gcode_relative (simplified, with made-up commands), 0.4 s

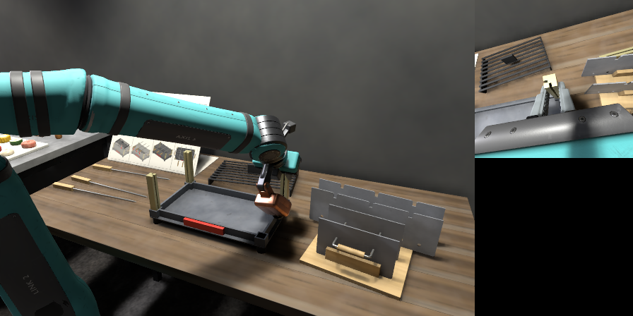R 603 -85 135, 68 20 -71, 28 -96 0, 19. Base. Camera -105 -545 546, 69 61 -39, 66 -75 -2

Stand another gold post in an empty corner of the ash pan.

G91 G1 X0.5 Y0.6 Z-8.7 A0.0 B0.0 C0.0 S45.5
